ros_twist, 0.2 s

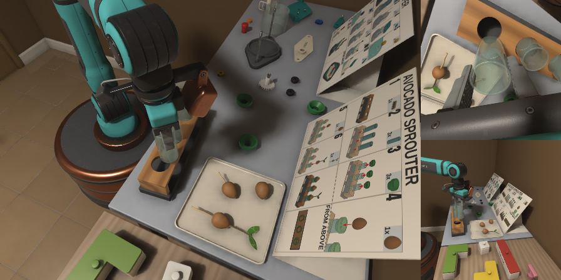R 557 -333 1037, 1 0 -100, -66 75 0, 44. Camera 762 -615 1474, -20 56 -80, 94 35 1

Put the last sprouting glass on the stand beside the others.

twist: {linear: {x: -0.029, y: -0.020, z: -0.054}, angular: {x: 0.00, y: 0.00, z: 0.00}}
gripper: {position: 0.035}
